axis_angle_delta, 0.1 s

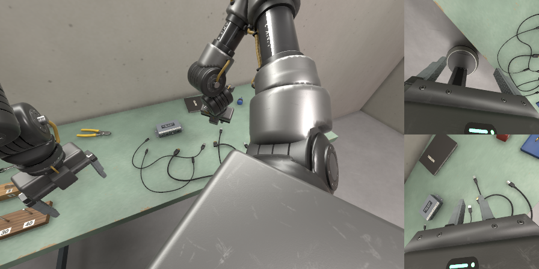R 345 -549 1032, 23 -51 -83, -96 -25 -11, 32. L 453 -57 1092, 0 0 -100, 0 -100 0, 110. Camera 95 -68 1485, 39 -58 -71, -83 -56 0

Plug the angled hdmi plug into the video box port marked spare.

right position: 0.0 -0.2 -2.5; rotation: -0.52 0.37 0.77 20.1
left position: 0.1 0.1 0.0; rotation: -0.57 0.81 0.09 0.1
